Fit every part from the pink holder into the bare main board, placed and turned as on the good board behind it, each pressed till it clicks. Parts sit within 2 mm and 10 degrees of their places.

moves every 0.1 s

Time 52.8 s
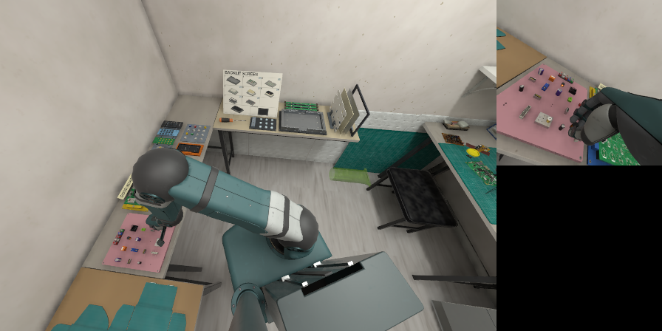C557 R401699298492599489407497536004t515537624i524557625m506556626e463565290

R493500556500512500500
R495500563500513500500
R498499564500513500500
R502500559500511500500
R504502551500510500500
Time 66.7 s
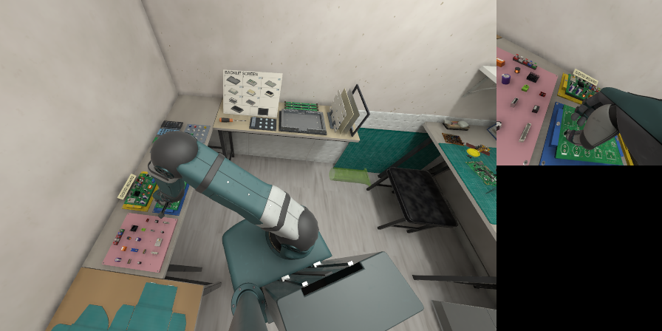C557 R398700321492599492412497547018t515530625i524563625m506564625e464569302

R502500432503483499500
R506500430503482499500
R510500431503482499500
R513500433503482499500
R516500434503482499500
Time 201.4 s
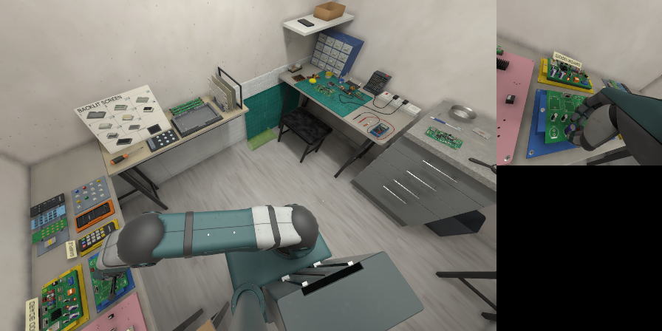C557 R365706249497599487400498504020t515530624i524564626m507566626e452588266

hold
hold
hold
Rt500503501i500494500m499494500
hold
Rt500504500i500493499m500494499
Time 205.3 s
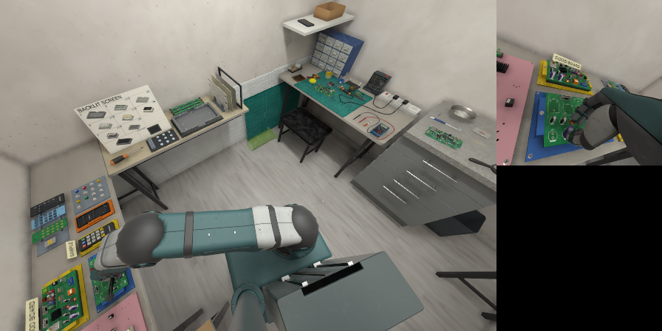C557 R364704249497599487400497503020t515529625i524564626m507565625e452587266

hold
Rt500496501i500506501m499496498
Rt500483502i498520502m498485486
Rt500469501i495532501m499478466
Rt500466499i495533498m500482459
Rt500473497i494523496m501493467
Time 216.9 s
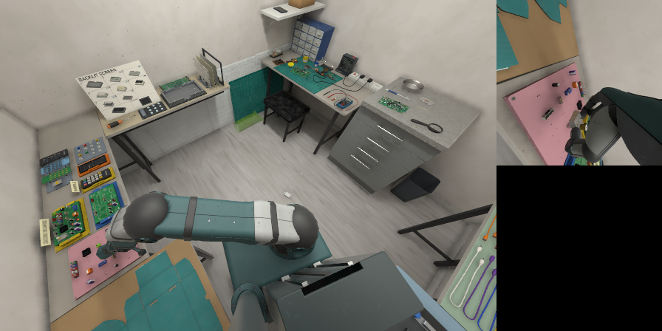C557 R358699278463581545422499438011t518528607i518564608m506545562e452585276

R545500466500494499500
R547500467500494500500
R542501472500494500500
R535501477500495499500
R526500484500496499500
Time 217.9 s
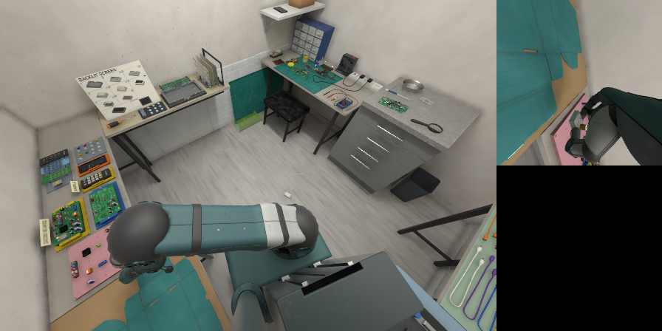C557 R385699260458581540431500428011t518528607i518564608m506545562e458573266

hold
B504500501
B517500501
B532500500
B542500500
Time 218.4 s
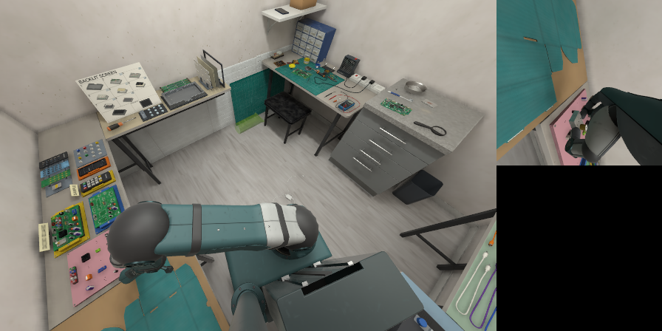C557 R385699260458581541431500428011t518528607i518564608m506545562e459573264

B542500500
B532500500
B516500500
B505500502
B505500504
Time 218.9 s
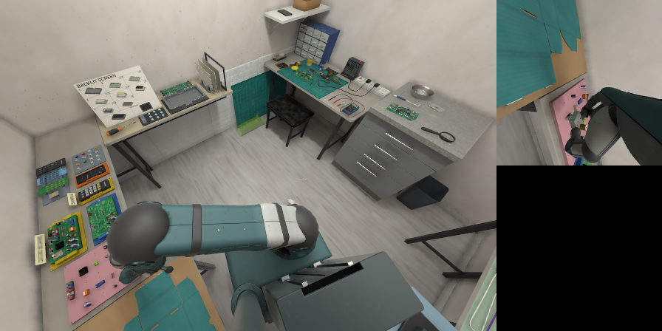C557 R385699260458581540431500428011t518528607i518564608m506545562e458573267

B510500508
B516500511
B520500514
B525500517
B530501520
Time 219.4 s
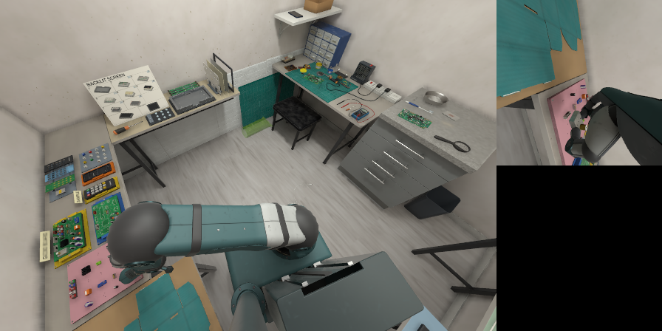C557 R385699260458581540431500428011t518528607i518564608m506545562e459573266

B534501523
B538501525
R500500499500500500500 B543501527
B547501531
B550502533
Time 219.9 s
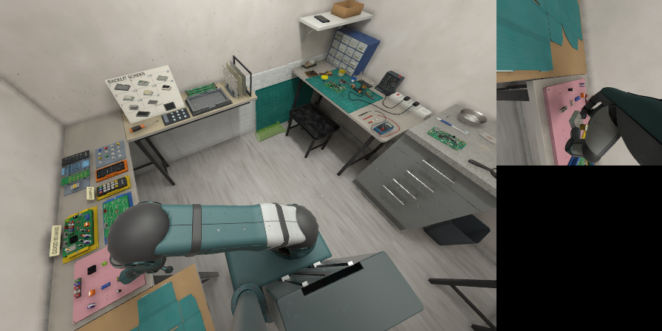C557 R385699259458581540431500428011t518528607i518564608m506545562e459573265

B553502536
B557502537
B561502539
B564502542
B566503544
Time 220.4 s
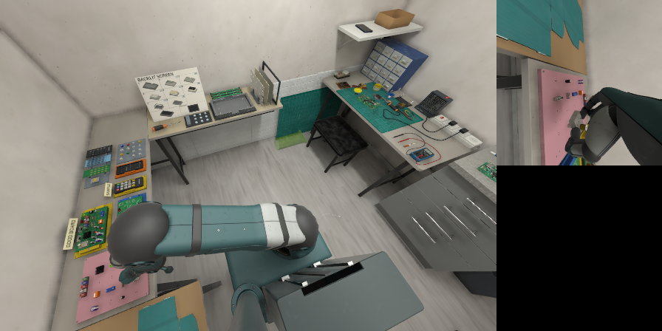C557 R385699259458581540431500428011t518528607i518564608m506545562e459573264

B568503546
B570503545
R500500500 B572503546
B574503549
B575504549
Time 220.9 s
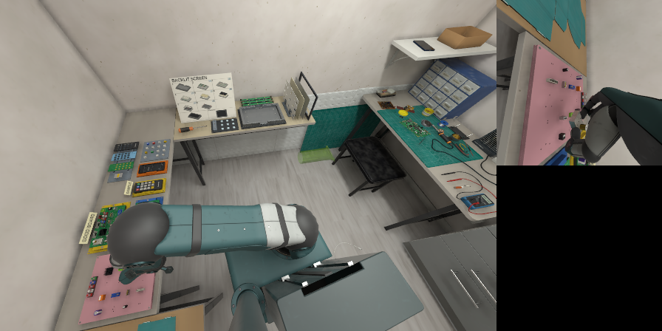C557 R385699259458581540431500428011t518528607i518564608m506545562e459573264

B575504550
B576504549
B577504549
B577504550
B576504550
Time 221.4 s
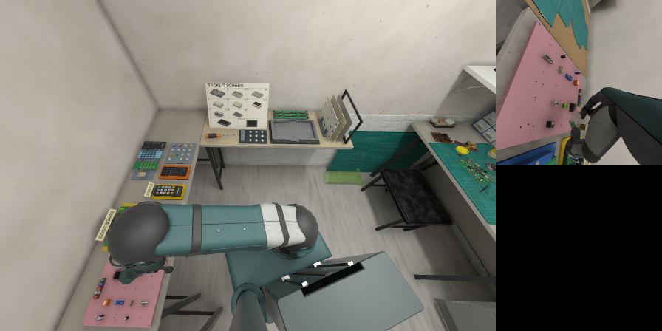C557 R385699259458581540431500428011t518528607i518564608m506545562e459573264

B576504549
B575504548
B574504547
B573504547
B570503545
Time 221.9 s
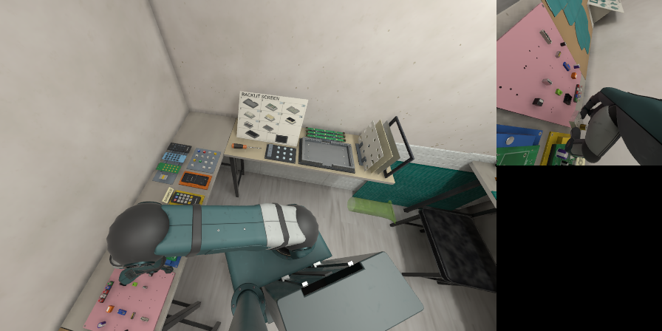C557 R385699259458581540431500428011t518528607i518564608m506545562e459573264

B568503544
B567503543
B564503542
B561503539
B557503537
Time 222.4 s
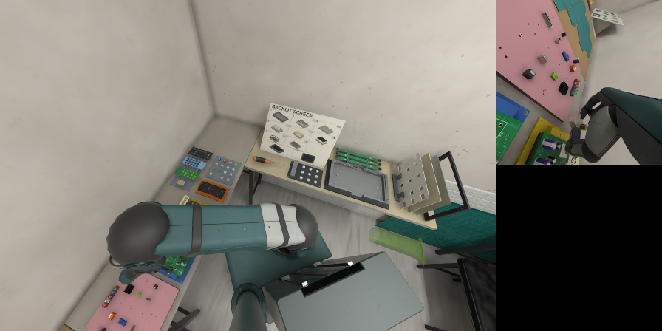C557 R385700259458581540431500428011t518528607i518564608m506545562e458573266

B555502534
B551502531
B547502529
B543502527
B539501523
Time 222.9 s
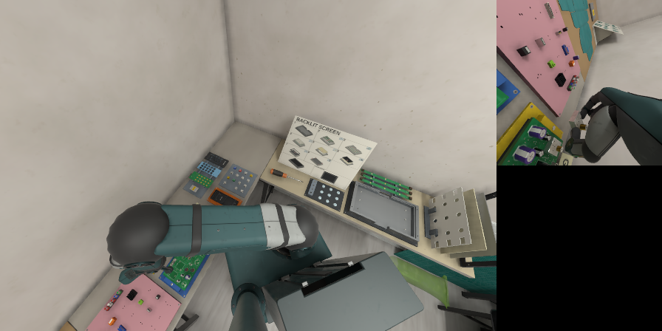C557 R385699259458581540431500428011t518528607i518564608m506545562e459573265

B535501519
R500500501 B531501517
B526501514
B521500510
B517500508
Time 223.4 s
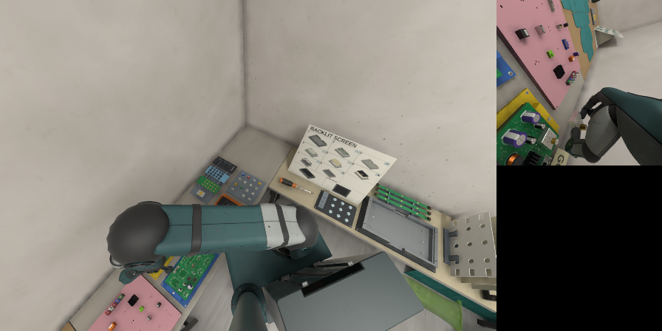C557 R385700260458581540431500428011t518528607i518564608m506545562e459573266

R501499500 B512500507
B507500505
hold
hold
R501500499 B500500500
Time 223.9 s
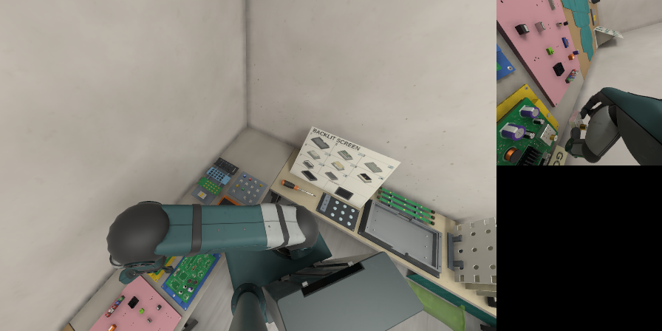C557 R385699260458581540431500428011t518528607i518564608m506545562e458573266

R505500497500499500500
R510500495
R519499489500497500500
R529499483500496500500
R541500478500494500500
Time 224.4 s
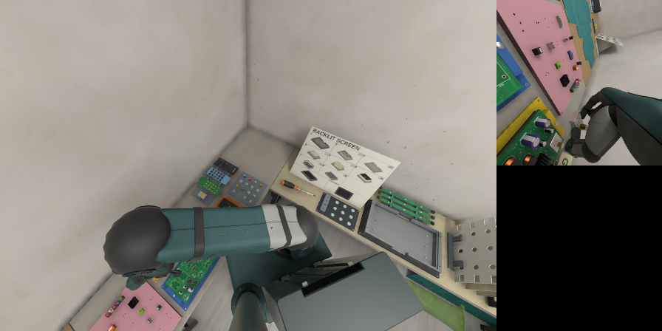C557 R393699255457581539433500425011t518528607i518564608m506545562e460571264

R548500476500493500500
R550500477500492500500
R548501480500493500500
R540504485500494499500
R530507490500496499500
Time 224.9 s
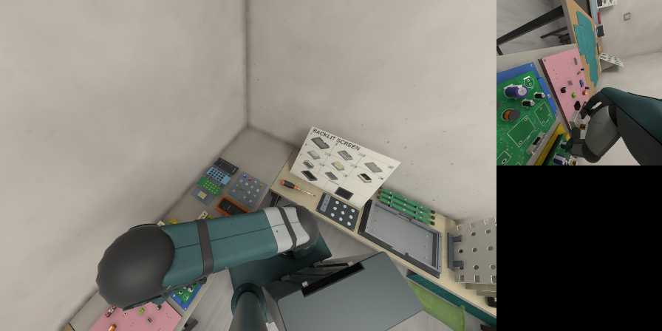C557 R418700244452581533444500417011t518528607i518564608m506545562e464567255

R518514494500497500500
R509520496
R503522498
R501521500
R501517500
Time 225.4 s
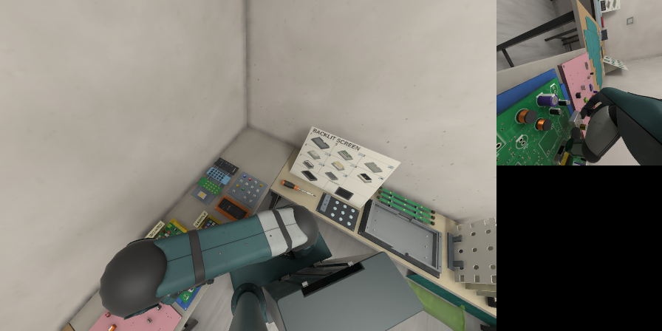C557 R422710242451581532446500416011t518528607i518564608m506545562e460576252

R501512500
R501507499
hold
R500500500
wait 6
R501501500
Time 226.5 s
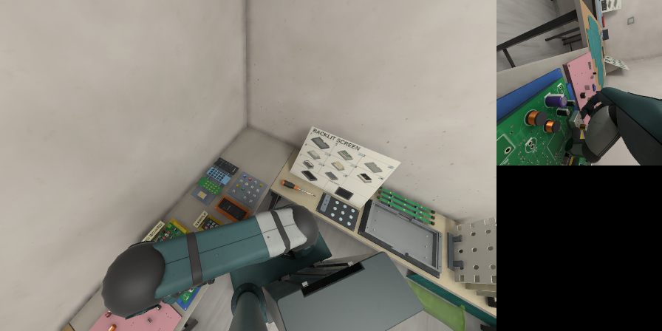C557 R422713242451581531446500416011t518528607i518564608m506545562e459580251

R501502500500500499500
R500502500
R500502500
R501503500
hold
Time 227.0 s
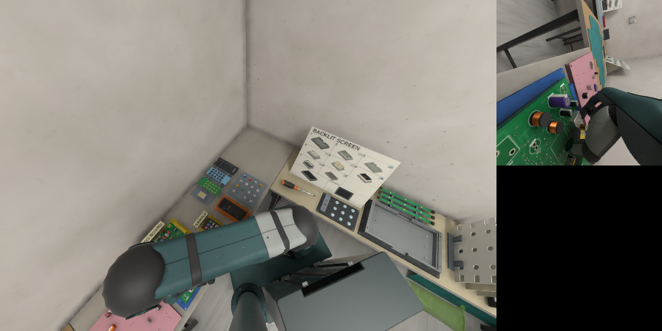C557 R422714242452582532446500416011t518528606i518564608m506545562e458581251

R500501500
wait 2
Rt499502499i500496498
Rt500501500i500498500
Rt500499500i500501500
Rt500496500i500503500
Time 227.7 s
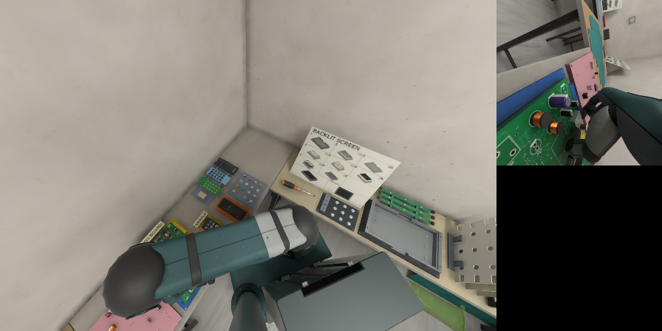C557 R422714242452582532446500416012t517528607i518565608m506545562e458581251

Rt500495501i500504500
hold
Rt500499500i500502500m500499503
Rm500499506
R500499500
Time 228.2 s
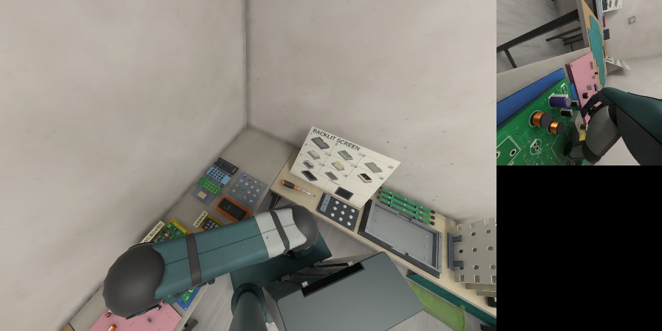C557 R422714242452582532446500416018t517524607i518569608m506544564e458581251

R500496500m500500506
R501492500m500500506
R501491500m500500506
R502491500
R501494499
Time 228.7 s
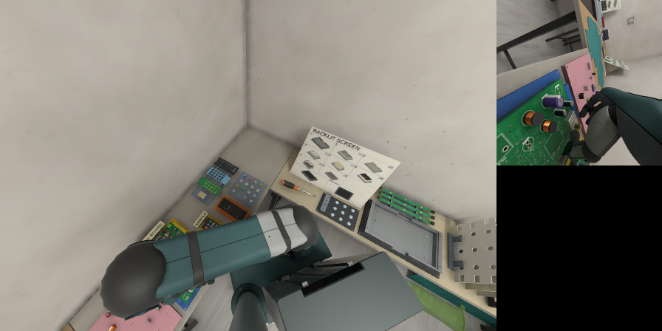C557 R422711242452582532446500416017t517524607i518569608m506544573e460577251

hold
R500500500
hold
Rt500505500i500495500
hold
Ri500495500
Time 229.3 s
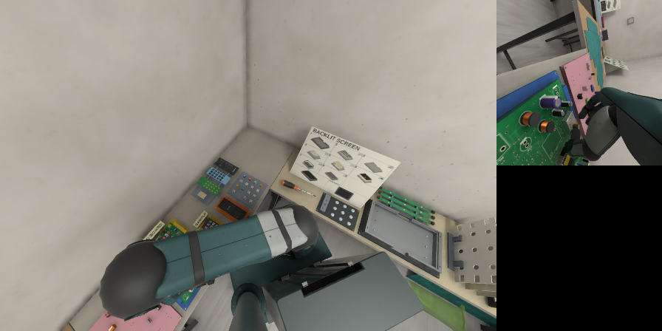C557 R422710242452582531446500416012t517527607i518566608m506544574e460577251

Rt500503500i500495500
Ri501495500
Rt500502500i501495500
Rt500502500i501495500
Rt500503500i500495500
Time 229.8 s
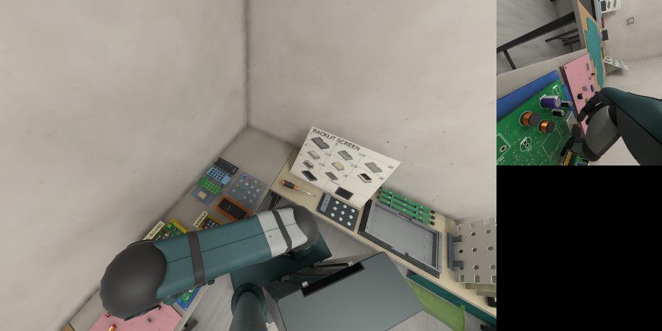C557 R422710242452582531446500416004t517532607i519558608m506544574e460577251

Rt500504500i500495500
Rt500504500i500495500
Rt500504499i501495499
Rt500503499
R500501500t500503500
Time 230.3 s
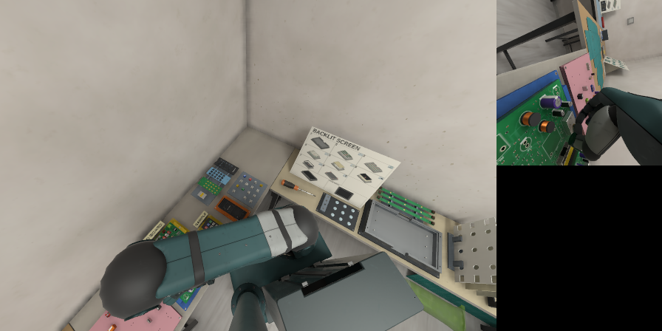C557 R422710242452582531446500416000t517537606i519552608m506544574e460577251

R500504500t500503500i500499500
R500507500t500504500
R500507500t500505500
R500507500t500500499
R500507500t501503498i501496498m500500499
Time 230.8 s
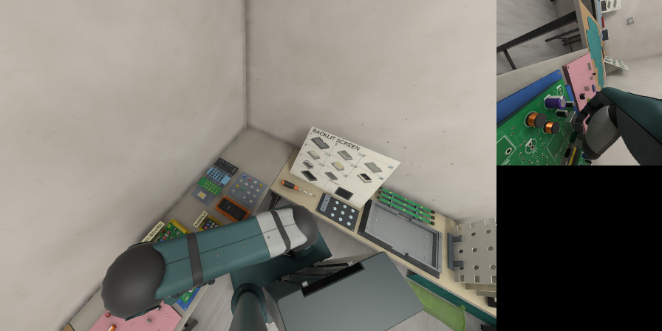C557 R422713242451582531446500416000t517539606i519552607m506544574e459579251

Rm500500498
R501506501m500500497
R501507501
hold
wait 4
R500501500t501503499i500499500m500500499
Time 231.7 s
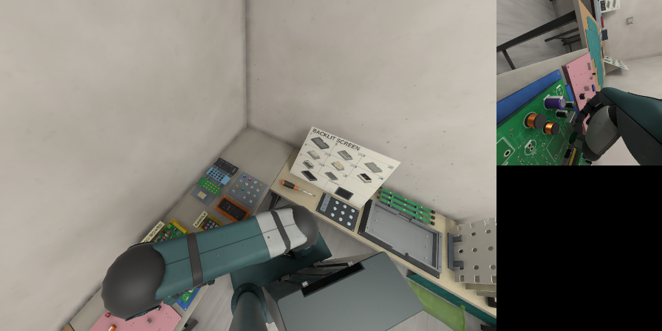C557 R422713241452582531446499416000t517538606i520551606m506544571e459579251

R501502501t500496500i499507501m500500501
Rt500491499i498516501m500500502
R501501501t499486502i497518502
R500499500t499487502i497518502m500500502
R499496500t500493501i498513501
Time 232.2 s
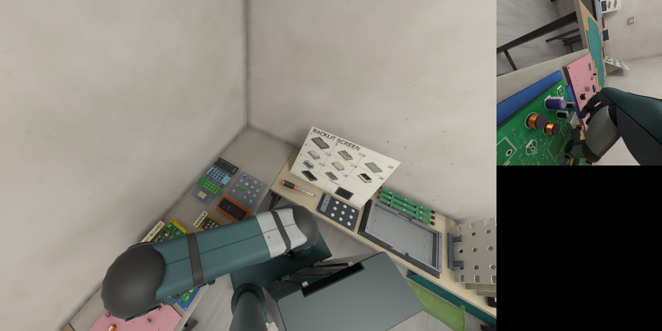C557 R423712242452582531446500416016t517525607i517569608m506544573e459579251

R499490501t500497500i499505500
R500485501i500499500m500500501
R500481500
R497479498i500497500
R491483493499500499500
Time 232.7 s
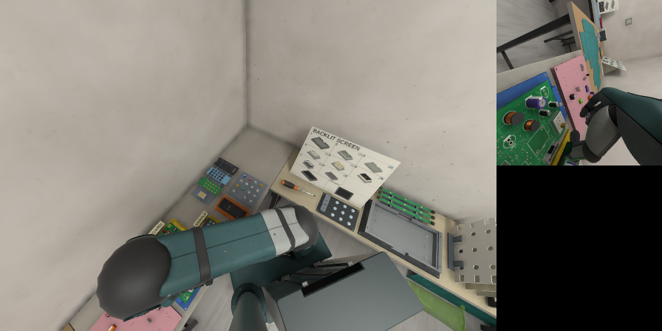C557 R421704241452582531446500416018t517524607i517570608m506544574e463571252

R484490487499500498500
R474496479498500497500t500501500
R466499471498500496500
R461500464498500496500
R457499458497500495500
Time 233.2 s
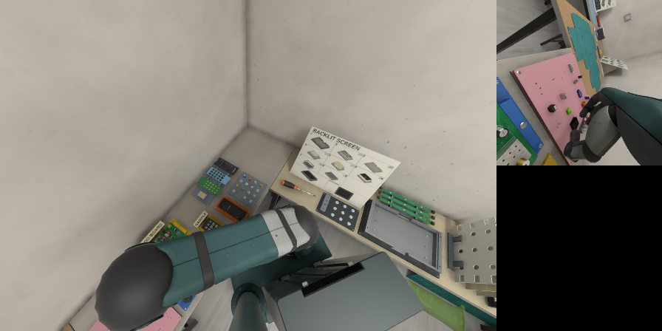C557 R405702227457586528446501416017t517524607i517569608m506544574e465570249

R456500454497500495500
R458499454498500495500
R464500456498500495500
R470500461498500496500
R478502469498500498500
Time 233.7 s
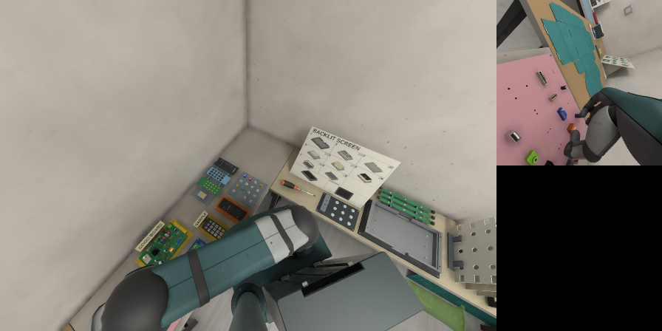C557 R385702206466590525446503416017t517525607i517569608m506544574e462580242

R485504478499500499500
R492510487
R497516494499500500500
R500521498
R501521499
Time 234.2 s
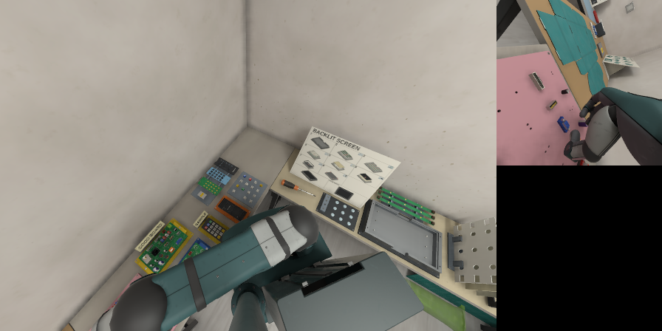C557 R382710201467591525446503416017t517525607i517569608m506544574e460589239

R501517500
R501512500
R501507500
hold
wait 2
R499499500t501504500i501495500
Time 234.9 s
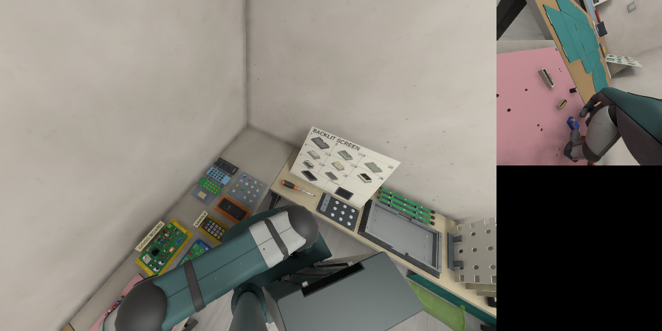C557 R382715201467591524446503416017t517525607i517569608m506544574e459594239

R498500500500500501500
R499502500
R500504500t500502499i500498499m500500499
R500505500t500501500i500499500m499500500
R500505500t500502499i501496499m500500499
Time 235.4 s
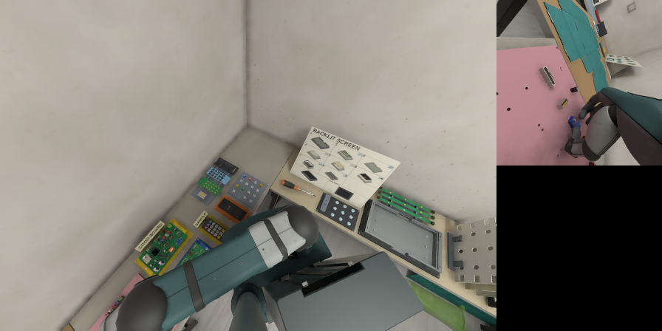C557 R382716201466591524446502416010t518529606i518564607m506544574e459595239

R500504500t500501500i500500501m500500501
hold
Rt500499501
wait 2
Rt500505500i500495500
hold
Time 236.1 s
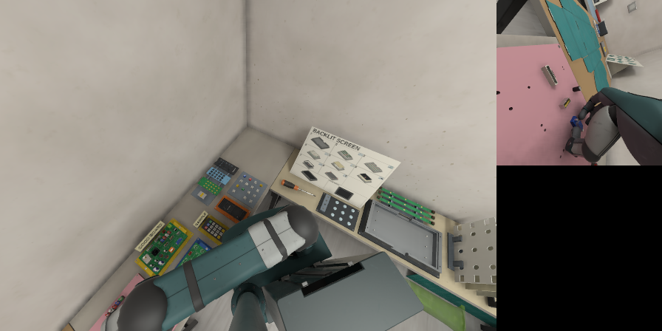C557 R382717201466591524446502416009t518530607i518564608m506543575e459596239

Ri501495500
Ri501494500
Rt500497500i501495500
Ri500499499
Rt500500498i500499498m500500498
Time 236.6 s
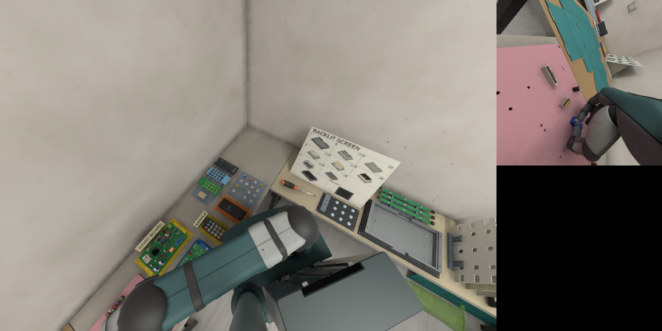C557 R382717201466591524446502416004t518531607i519557608m506543575e459596239

Rt500502499m500500497
Rt500503499i500498499
Rm500500497
Rm500500497
R500499500m500500497
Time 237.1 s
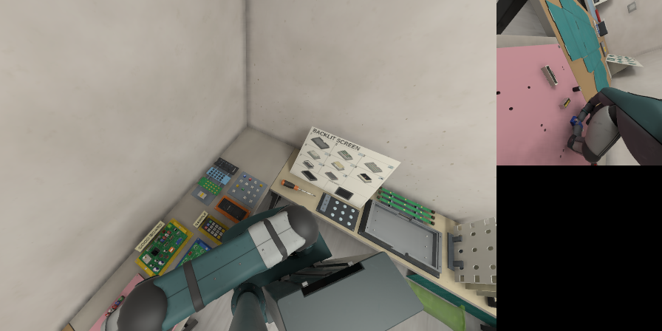C557 R382717201466591524446502416002t517533606i518557608m506544571e458596238

R500497500
R500496500
R500492500
R500487501
R500478501
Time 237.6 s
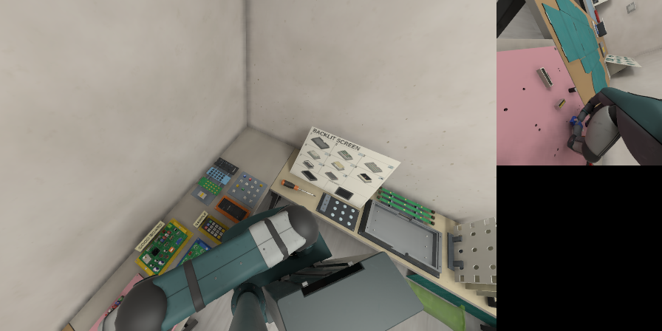C557 R382714201466591524446502416002t518533606i518557608m506544569e459593239

R500467502
R499459507500502500500
R498455517500503499500
R496456530500505499500
R495461545500507500500
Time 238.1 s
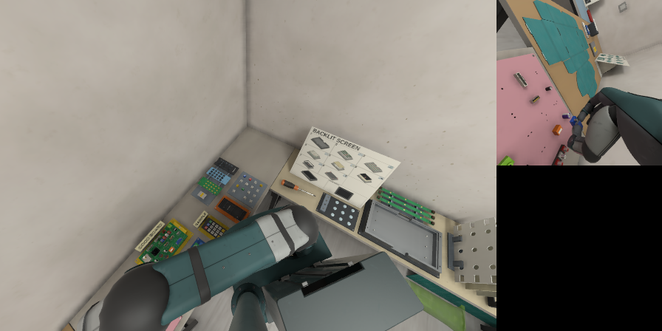C557 R381693208467591525442502418002t518533606i518557608m506544569e463576245

R496471557500509500500
R497483566500511500500
R500493570500512499500
R503498572501512499500
R506500571501512500500
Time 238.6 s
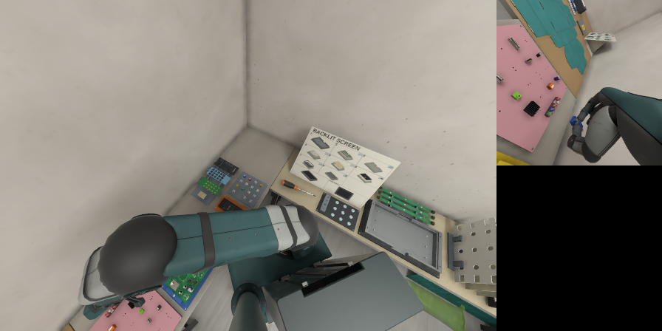C557 R381684241473591531428502431002t518533606i518557608m506544569e465564260

R509500570500512500500
R513500568500512500500
R516500567501512500500
R519500565501512500500
R521500563500512500500
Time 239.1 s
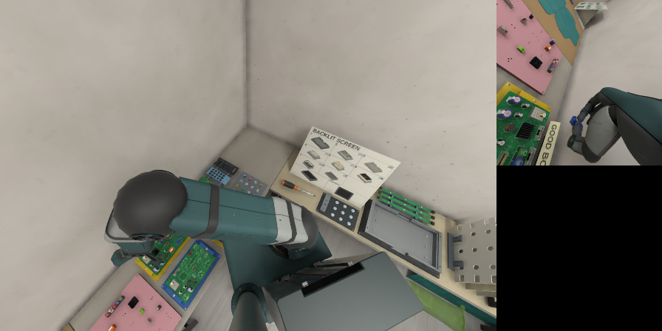C557 R389684275479591536414501448002t518533606i518557608m506544569e467559275

R524500561500512499500
R526500558501512499500
R526500551501510500500
R522500542501509500500
R517500531500507500500
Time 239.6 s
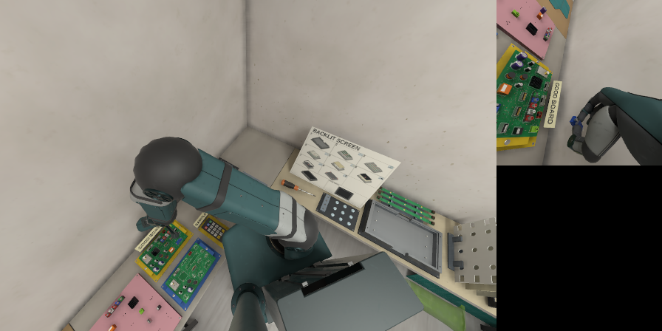C557 R401684302487591540406502466002t518533606i518557608m506544569e471555288

R512500521500505500500
R508500512
hold
hold
hold
